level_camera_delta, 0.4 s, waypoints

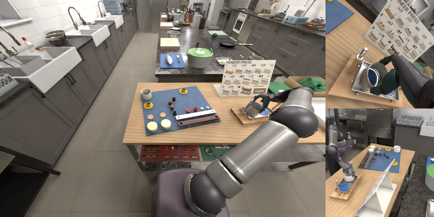R 658 556 519, 0 100 0, 0 0 100, 80, tips 15 2 125, 24 98 127, 6 95 126, -10 43 56, -22 42 51. Base. Head 0 48. Camera 1511, 0 74 67, 100 0 0

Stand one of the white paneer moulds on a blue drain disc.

R500511499500500500485t499518500i499496501m500486499r500499500l500500500 B500500500
